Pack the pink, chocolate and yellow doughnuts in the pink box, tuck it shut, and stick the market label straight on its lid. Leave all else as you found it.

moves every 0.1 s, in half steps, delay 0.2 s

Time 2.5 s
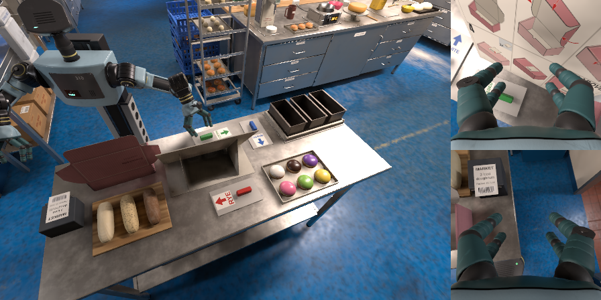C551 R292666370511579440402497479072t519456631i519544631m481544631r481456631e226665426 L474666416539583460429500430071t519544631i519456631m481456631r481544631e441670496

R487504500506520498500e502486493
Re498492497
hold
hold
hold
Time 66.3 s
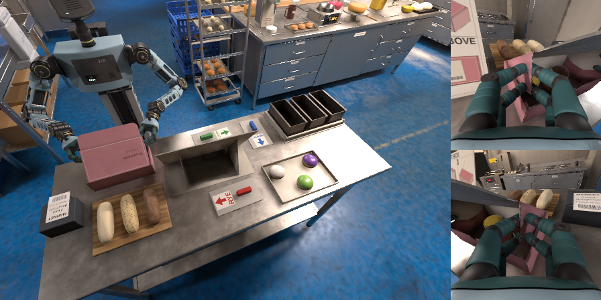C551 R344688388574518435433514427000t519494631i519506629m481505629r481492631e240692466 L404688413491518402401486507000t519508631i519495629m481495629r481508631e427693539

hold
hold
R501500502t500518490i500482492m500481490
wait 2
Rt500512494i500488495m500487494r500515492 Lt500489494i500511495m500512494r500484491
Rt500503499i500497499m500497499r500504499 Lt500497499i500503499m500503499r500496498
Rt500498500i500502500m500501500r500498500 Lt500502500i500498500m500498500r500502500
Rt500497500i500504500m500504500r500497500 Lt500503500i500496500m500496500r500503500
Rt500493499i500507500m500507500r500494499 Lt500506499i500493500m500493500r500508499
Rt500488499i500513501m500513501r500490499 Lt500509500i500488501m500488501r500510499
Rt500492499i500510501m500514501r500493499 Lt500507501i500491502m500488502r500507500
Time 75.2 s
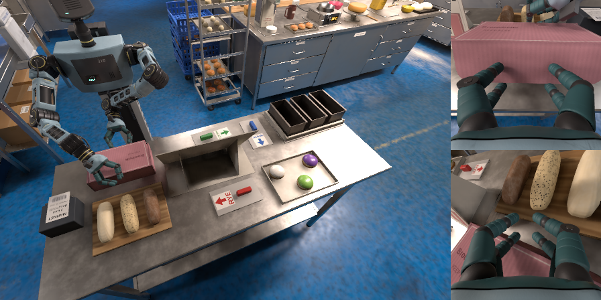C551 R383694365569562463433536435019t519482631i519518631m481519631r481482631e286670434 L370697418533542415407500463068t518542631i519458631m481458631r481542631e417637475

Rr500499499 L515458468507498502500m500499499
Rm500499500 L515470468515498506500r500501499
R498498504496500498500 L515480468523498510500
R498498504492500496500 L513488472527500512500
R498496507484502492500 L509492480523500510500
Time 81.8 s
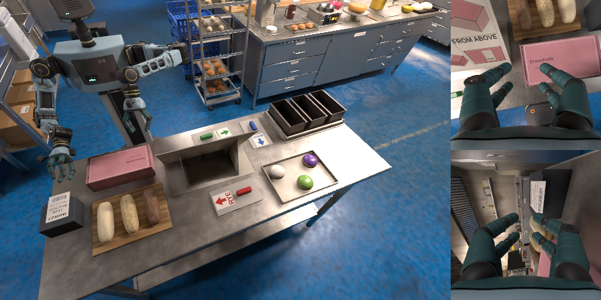C551 R332686361536517408494598516021t519481631i519519631m481519631r481481631e257697460 L407662411510584446402500481040t518528631i519471631m481471632r481530632e443623504

R499528450 Lt500499500i500501500m500502499r500498499
R510512454 Lr500499500
R515504460e536494474 Li500498501
R513500474
L500498503
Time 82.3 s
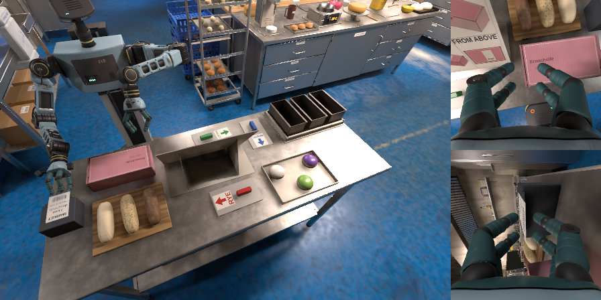C551 R330695350537517409494598516021t519481631i519519631m481519631r481481631e258695458 L407662411510584446402500481035t518526631i519474631m481475631r481526631e443623504

hold
hold
hold
Rt500504500i500495500m500495500r500506500
hold
Rt500504500i500495500m500495500r500506500
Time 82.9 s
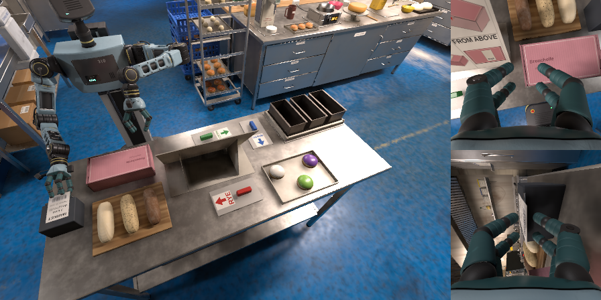C551 R331695348537517409494598516021t519482631i519519631m481519631r481481631e261695456 L407662411510584446402500481036t518526631i519474631m481474631r481526631e443623505

Rt500504500i500495500m500495500r500506500
Rt500504500i500495500m500495500r500506500
Rt500504500i500495500m500495500r500506500
Rt500504500i500495500m500495500r500506500
Rt500504500i500495500m500495500
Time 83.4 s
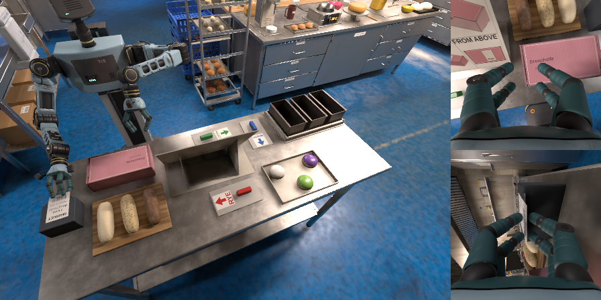C551 R331695348537517409494598516006t519488631i519511631m481511631r481491631e261695456 L407662411510584446402500481036t518526631i519474631m481474631r481526631e443623505

R498494504t500504500i500495500m500495500r500501499
R496476508t500504500m500498500
R494452515t500502498i500495497m500494497r500508496
R492424519t500506496i500489494m500489494r500515493
R491406525t500509495i500484491m500484491r500519491
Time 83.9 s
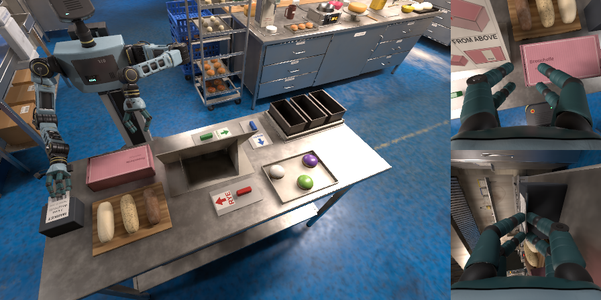C551 R331693348537518409494598516000t519493631i519507632m481507632r481492631e260695455 L407662411510584446402500481036t518526631i519474631m481474631r481526631e443623504

R502398534r500517492 L496498501
R517402548e504486482 L493498498
R542428566500502500500 L487500493
R561458584i500486493 L481500492500502500500
R575480594 L477500490
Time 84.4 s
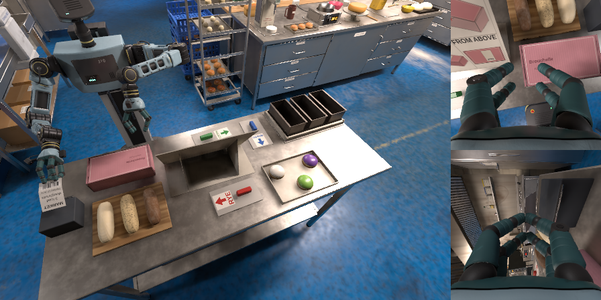C551 R332674355537518409493598516000t519494630i519505630m481507631r481495631e256690452 L406662411510584446402500481036t518526631i519474631m481474631r481526631e443623504

R578490599500502500500 L476498489
R579492600e567530526 L473498488
R579494600499502498500 L474498487
R581494599499502498500 L476498489500502500500
R580494598 L476498489
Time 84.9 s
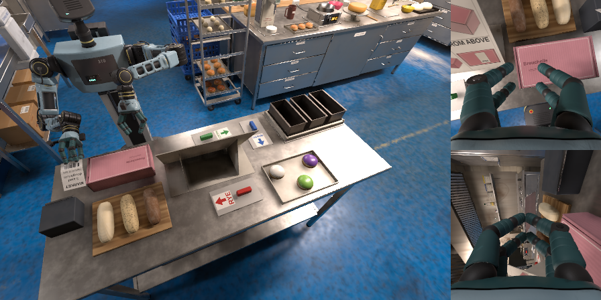C551 R348670375535518408493598517000t519494630i519505630m481507631r481495631e266695455 L401662408510584446402500482036t518526631i519474631m481474631r481526631e441622500

R577494597500502500500 L476498489e485494481
R572494591500502500500 L477498490e485490484
R559494578 L478498492
R547494562 L483498495
R528496539 L489498496
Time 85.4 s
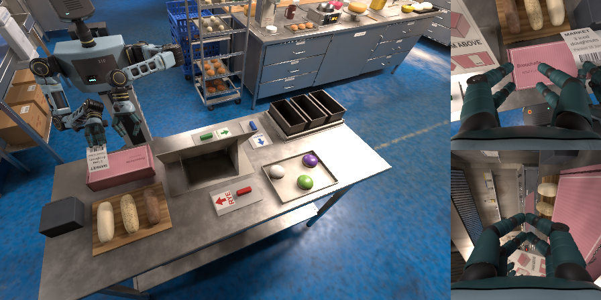C551 R364670395533517407494598516000t519494630i519505630m481507631r481495631e281699461 L396662405509584447402500483036t518526631i519474631m481474631r481526631e438621496

hold
R502500506500500500500
L497500502500502500500
hold
hold
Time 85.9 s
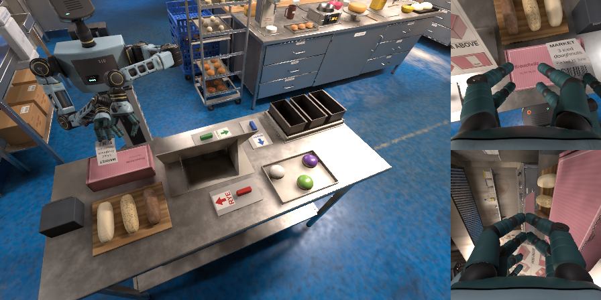C551 R370669401533517407494598516000t519494630i519505630m481507631r481495631e287700463 L395662404509584447402500483036t518526631i519474631m481474631r481526631e436621495

L498498501
Rm500483491r500515493
R497500500
hold
R497500500
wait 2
R501524492
R505550483
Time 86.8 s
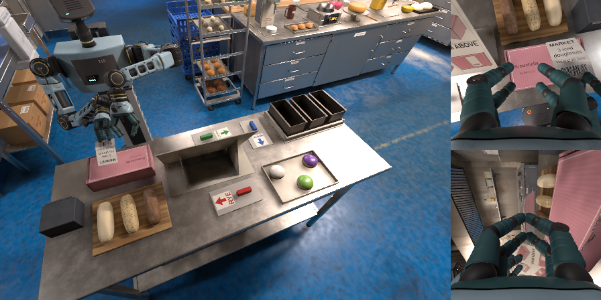C551 R369669401533517407494598516000t519494630i519505630m481506631r481495631e287700463 L395662404509584447401500483036t518526631i519474631m481474631r481526631e436621495

R507570479
R506570482 L495502497
R504560489504500502500 L482514474500494500500
R500548497510500503500 L467528445503490500500
R498532501517500505500 L451542416503484500500
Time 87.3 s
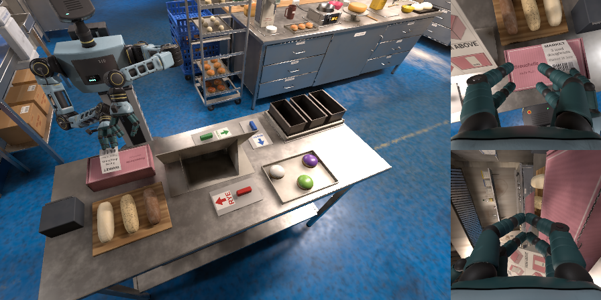C551 R371680397533517407494599516000t519494630i519505630m481506631r481495631e284701464 L395662404509584447401500483036t518526631i519474631m481474631r481526631e436621495

R497520502521498507500 L442552398504482502500
R495512504525498509500 L436556390503480500500
R497508505526500510500 L438560393503482500500
R497508505525500509500 L450570417502486499500
R498506504521500507500 L465580446500490500500
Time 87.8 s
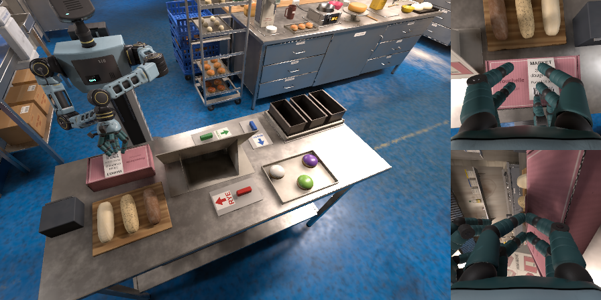C551 R371687397532531411490595529000t519494630i519505630m481506631r481495631e285701465 L384672385514586452404500472036t518526631i519474631m481474631r481526631e420624479

R498504504514500504500 L481576476
L491562495
L497548505
L498536507
L499522506
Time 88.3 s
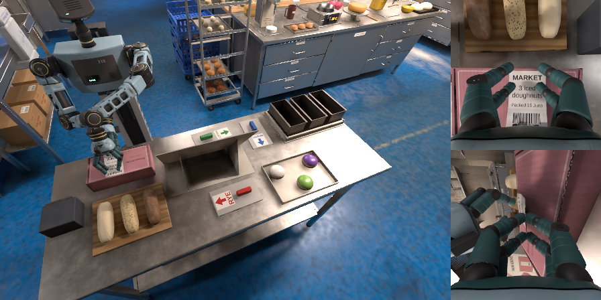C551 R370689398531542415486591540000t519494630i519505630m481506631r481495631e288700464 L379687375517587454406500466036t518526631i519474631m481474631r481526631e403633470

hold
Lm500500501
Lr500501500
hold
Lm500499501
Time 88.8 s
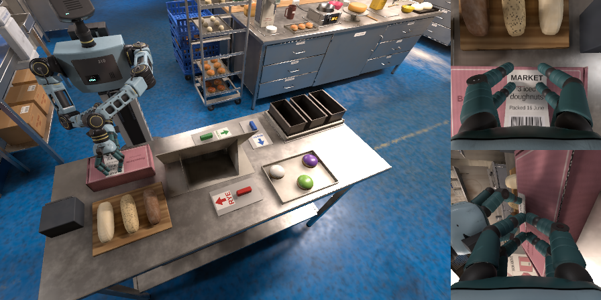C551 R370689398531542415486591540000t519494630i519505631m481506631r481495631e288700464 L378690376517587453406499466036t518526631i519474631m481475631r481526631e404635470

hold
Rt500495500i500499500m500501500r500497500 Lm500498501r500500501
Rt500496499i500499500m500501500
Rt500496499i500499500m500499500
Rt500496499i500500499m500499500r500497500 Lm500498501
Rt500493501
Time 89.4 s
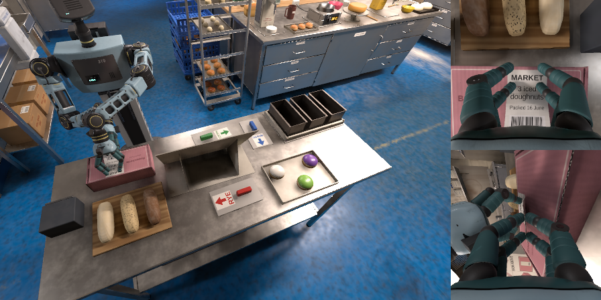C551 R370689398531542415486591540000t519490630i519506631m481507631r481493631e288700464 L378690376517587453406500466036t518526631i519474631m481475631r481526631e404635470

Rt500492502r500497500
Rt500491502r500497500 Lm500498501
Rt500492501i500500501r500496500
Rt500493501r500496501 Lm500497501
Rt500493500r500495501
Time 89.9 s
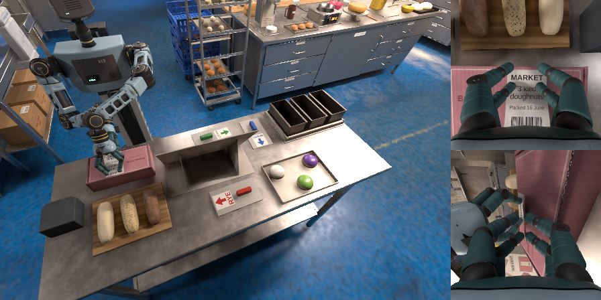C551 R370689398531542415486591540009t519481631i519506630m481506631r481489631e288700464 L378690376517587453406500466036t518526631i519474631m481475631r481526631e404635470

Rr500495501
Rr500496500
Rr500496500
Rr500496500
Rr500495500
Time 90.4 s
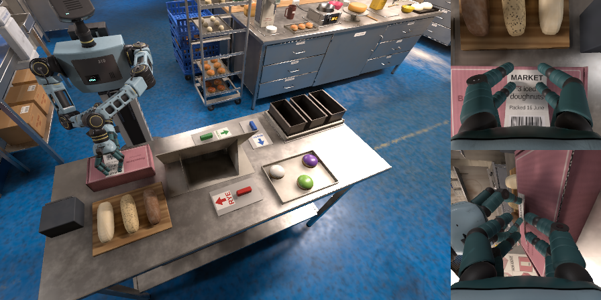C551 R370689398531542415486591540018t519471631i519506631m481506631r481483632e288700464 L378690376517587453406500466036t518526631i519474631m481475631r481526631e404635470

Rr500495500
R503500500r500495500 Lm500496501r500501501
hold
hold
hold
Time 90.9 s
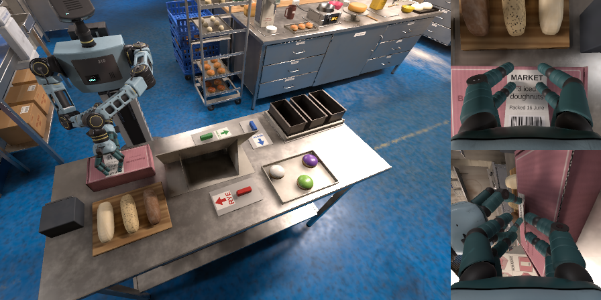C551 R370689398531542415486591540018t519471631i519506631m481506631r481476632e288700464 L378690376517587453406500466036t518526631i519474631m481474631r481526631e404635470

R501498504 Lr500502500
Re503502508
R499500506
Lr500502501
R499500506
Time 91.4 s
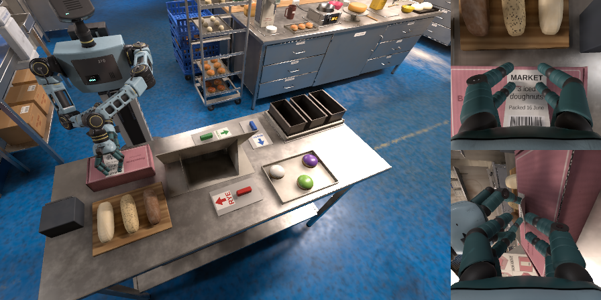C551 R370688398531542415486591540018t519471631i519506631m481506631r481474632e288700464 L378690376517587453406500466036t518526631i519474631m481474631r481525631e404635470

Lr500502501
Lr500503501
hold
Rm500499500
Rm500499500
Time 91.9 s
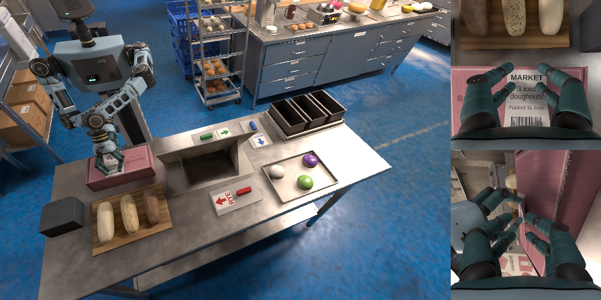C551 R370689398531542415486591540018t519471631i519506631m481507632r481474632e288700465 L378690376517587453406500466036t518526631i519474631m481474631r481526631e404635470

R500498503m500500499 Lm500496501
R500500503m500500499
R500500503t500501500
Rr500499499
Rm500500501
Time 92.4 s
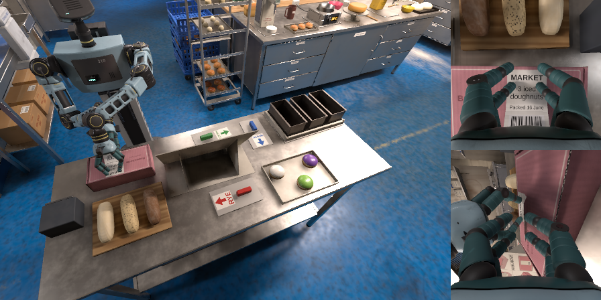C551 R370688399531542415486591540018t519471631i519506631m481507631r481474632e288700465 L378690376517587453406500466036t518526631i519474631m481474631r481526631e404635470

R500500503t500501500 Lm500495501
Lr500503500
Rt500501500
R498500501
Lr500503501
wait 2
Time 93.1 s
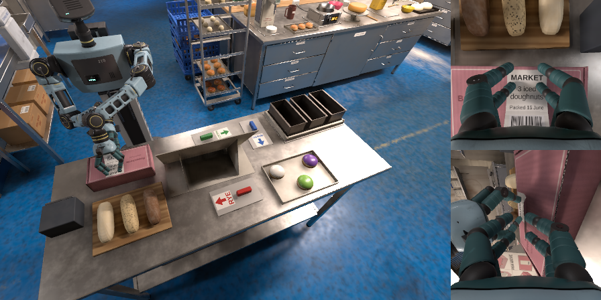C551 R370689399531542415486591540017t519473631i519506631m481507632r481473631e288700465 L378690376517587453406500466036t518526631i519474631m481475631r481526631e404635470

R500500503
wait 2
Lm500494502
R500498503
hold
R498498504
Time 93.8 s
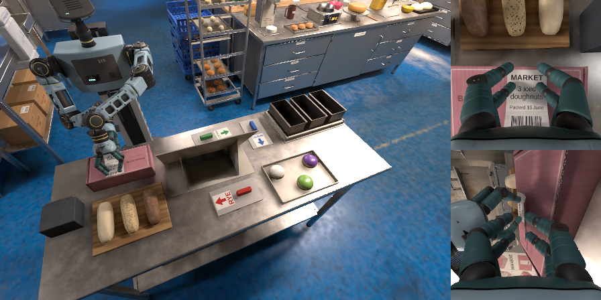C551 R370689400531542415486591540017t519473631i519506631m481507632r481473631e288700466 L378690376517587453406500466036t518526631i519474631m481474631r481526631e404635470

R498500504 Lr500503501
hold
hold
Lm500494501
hold
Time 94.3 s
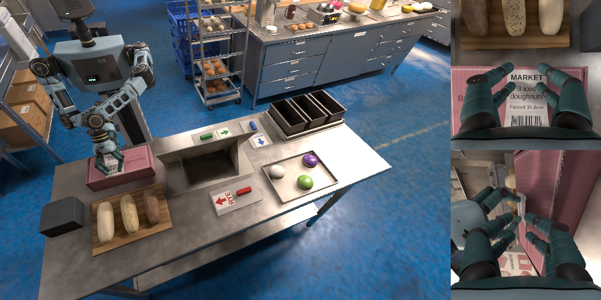C551 R370689400531542415486591540017t519473631i519506631m481507632r481473631e288701466 L378690376517587453406500466036t518526631i519474631m481474631r481526631e404635470

hold
R499500506
R497498512
R493498521
R487494528
R470488536 Lm500493501
R449478535501500502500 L501504502
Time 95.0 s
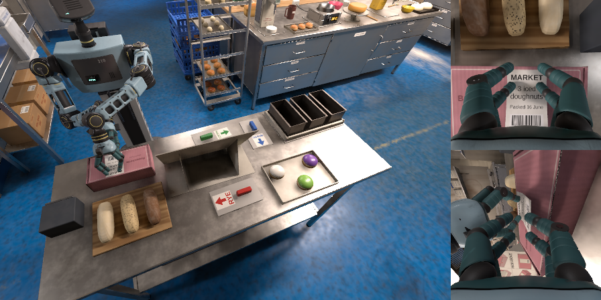C551 R369688402531542415486591540017t519473631i519506631m481507632r481473631e287701466 L378690376517587453406500466036t518526631i519474631m481474631r481526631e404635470

R422468511 L501480502
R400464483504500502500 L499454506
R386460460e432498488 L491448527m500498500r500501500
R379458453504500502500e430494486 L480466552m500504499r500499499
R380458452504502502500e433490487 L479498555m500505499r500498499
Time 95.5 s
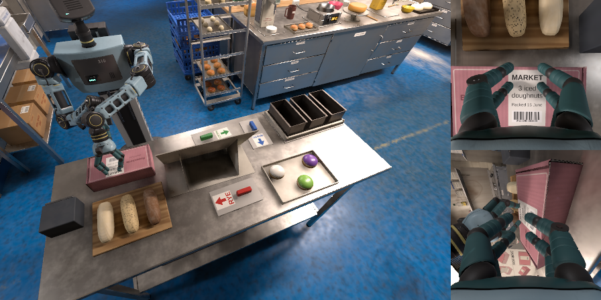C551 R357684406531543415485590541016t519473631i519506631m481507632r481473631e279703468 L379687376517587453406500466036t518526631i519474631m481469632r481528632e404634470

R387460454502502503500e435488485 L487524541
R405468460502502503500e446486487 L493542521
R424474468e459488489 L497546510r500499500
R454484480 L498532504m500501500
L499512506
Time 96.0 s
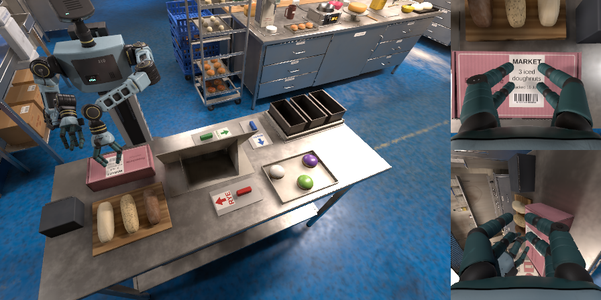C551 R333676396531546417484589544016t519473631i519506631m481507632r481473631e264701465 L375687384517586453406500466036t518526631i519474631m481473631r481527631e410631473

L501478504
L499454508m500501500
L491448530
R500498503 L481468556
L480500559
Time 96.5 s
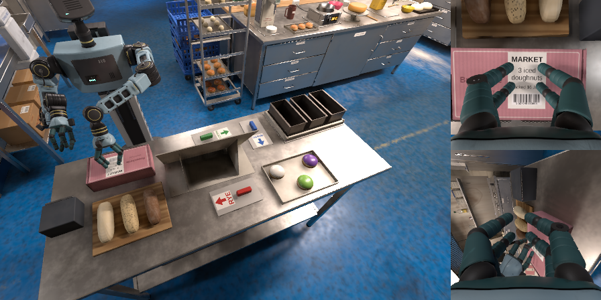C551 R327674393530547417484588544016t519473631i519506631m481507632r481473631e261700465 L375687384517587453406500466036t518526631i519474631m481474631r481526631e410631473

L485526545
L493542523
L496546511
L499532506
hold
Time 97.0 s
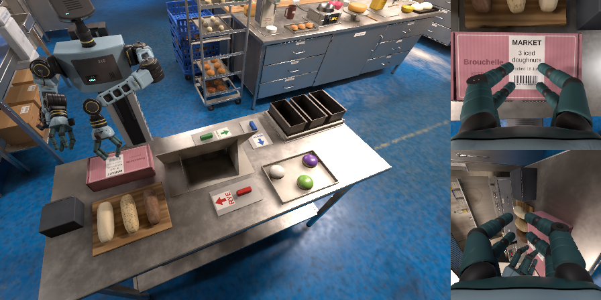C551 R327674393530547417484588544016t519473631i519506631m481507632r481473631e261700464 L372687394517586453406500466036t518526631i519474631m481474631r481526631e415629475

L501506504
hold
hold
Rt500501500i500514500m500514499r500501499 L501474502
R498498501t500494500i500527500m500526499r500494499 L504442505
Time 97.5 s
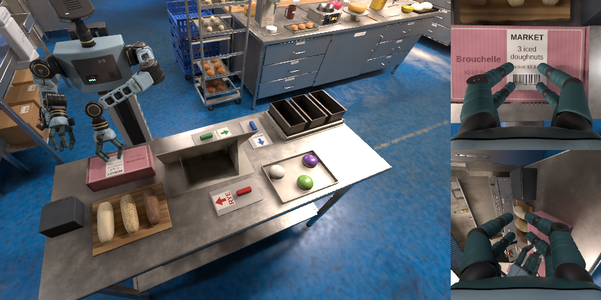C551 R327674393530547417484588544016t519473631i519506631m481507632r481473631e261700465 L372690394517587453406500466036t518526631i519474631m481474631r481526631e415631475

R494494499i500525500r500493500 L523414520494502502500
R488488497 L547408540490504503500
R482484494 L573418557485506504500
R481482492r500499500 L588432566484506505500
R479482489 L592444568484508505500e599486600
